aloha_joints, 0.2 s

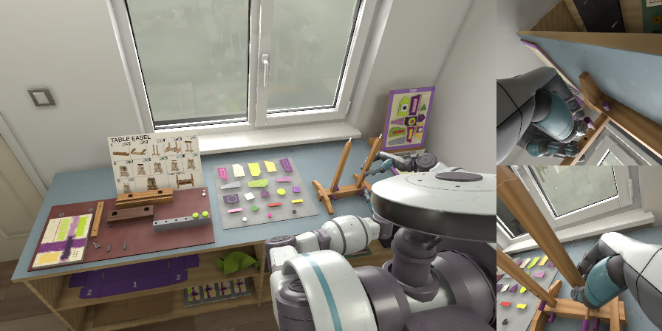R joints 54 60 -34 80 119 -44 1, 774 -390 160, 0 82 -58, 100 1 1, 14, tips 21 42 153, 30 75 154, 7 77 155. L joints 68 -5 -86 80 -28 -52 -30, 692 -388 89, 100 3 1, -3 91 42, 0, tips 22 -43 153, 25 -69 155, 8 -54 93. Torso joints 478. Base. Camera -140 383 1112, 73 -16 -67, -19 -98 2
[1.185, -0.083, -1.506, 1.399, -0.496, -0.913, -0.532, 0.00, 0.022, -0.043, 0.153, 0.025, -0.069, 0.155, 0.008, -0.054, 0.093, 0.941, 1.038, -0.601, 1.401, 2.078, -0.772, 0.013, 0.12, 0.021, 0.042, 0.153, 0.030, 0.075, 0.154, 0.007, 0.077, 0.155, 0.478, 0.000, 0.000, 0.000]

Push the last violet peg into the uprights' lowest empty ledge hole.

[1.179, -0.087, -1.505, 1.390, -0.512, -0.917, -0.525, 0.00, 0.021, -0.047, 0.153, 0.025, -0.065, 0.155, 0.008, -0.054, 0.093, 0.941, 1.035, -0.604, 1.393, 2.076, -0.777, 0.011, 0.00, 0.021, 0.068, 0.143, 0.029, 0.056, 0.147, 0.007, 0.063, 0.149, 0.478, 0.000, 0.000, 0.000]
